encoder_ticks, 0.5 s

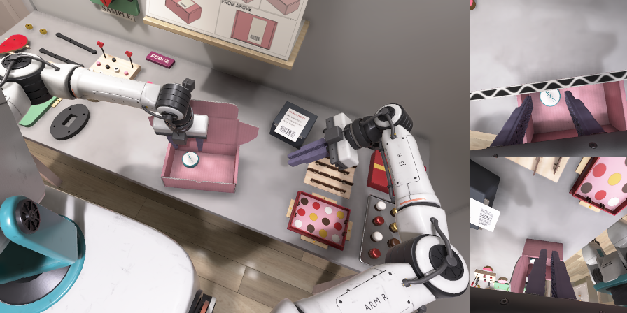R joints 80 52 -83 66 -56 88 -93, 506 -259 948, -17 61 -77, -96 -26 0, 9. L joints 82 19 -90 99 -110 90 -83, 467 43 899, 20 6 -98, 27 -96 0, 61. Torso joints 378. Base. Camera 90 -191 1601, 48 11 -87, 34 -94 7
2954,2635,1105,2801,1412,3051,991,9,2981,2261,1026,3178,799,3073,1099,61,378,0,0,2048

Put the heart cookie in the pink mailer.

2954,2635,1105,2802,1412,3050,992,10,2992,2404,1028,3316,799,3078,1087,74,378,0,0,2048
